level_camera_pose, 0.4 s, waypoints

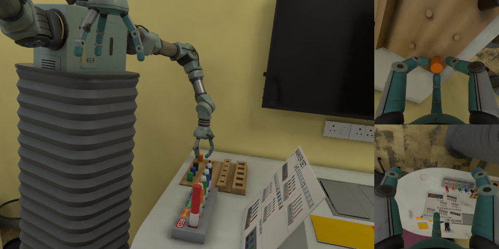R -190 17 796, 0 100 0, 52 0 85, 142, tips 0 -82 147, 71 41 147, -71 41 147. L 112 490 1564, 0 100 0, -58 0 -81, 41, tips 0 29 146, 24 -14 146, -25 -14 146. Base. Camera 534, 2 21 98, 100 -9 0
R452504449500600500552500585142t500500500i500500500m500500500 L528623641500600500442500419041t500500500i500500500m500500500 B500500500

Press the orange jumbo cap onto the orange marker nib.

L528625641500600500442500419041t500499500i501500500m499500500
